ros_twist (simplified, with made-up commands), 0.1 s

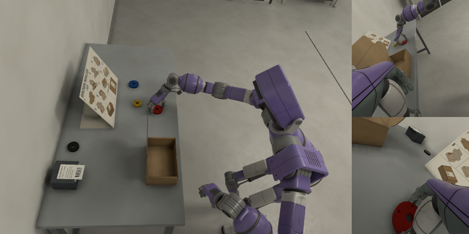R 624 -403 794, 0 0 -100, 85 52 0, 65, tips 16 6 125, 21 85 125, 4 86 125, -13 84 121. L 399 249 963, 0 0 -100, -38 93 1, 41, tips 15 -19 124, 21 -75 125, 4 -75 125, -12 -76 121. Base. Camera 684 690 2054, -11 -63 -77, -99 4 11

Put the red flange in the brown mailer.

right_twist: {linear: {x: -0.001, y: -0.001, z: 0.029}, angular: {x: 0.00, y: 0.00, z: 0.00}}
right_gripper: {position: 0.049}
right_thumb: {thumb_x: -0.006, thumb_y: -0.013, thumb_z: 0.011}
right_index: {index_x: -0.005, index_y: -0.012, index_z: -0.001}
right_middle: {middle_x: -0.001, middle_y: -0.026, middle_z: -0.011}
right_ring: {ring_x: 0.000, ring_y: 0.000, ring_z: 0.000}
left_twist: {linear: {x: 0.000, y: 0.000, z: 0.000}, angular: {x: 0.00, y: 0.00, z: 0.00}}
left_gripper: {position: 0.041}
left_thumb: {thumb_x: 0.000, thumb_y: 0.000, thumb_z: 0.000}
left_index: {index_x: 0.000, index_y: 0.000, index_z: 0.000}
left_middle: {middle_x: 0.000, middle_y: 0.000, middle_z: 0.000}
left_ring: {ring_x: 0.000, ring_y: 0.000, ring_z: 0.000}
cmd_vel: {linear: {x: 0.000, y: 0.000}, angular: {z: 0.00}}
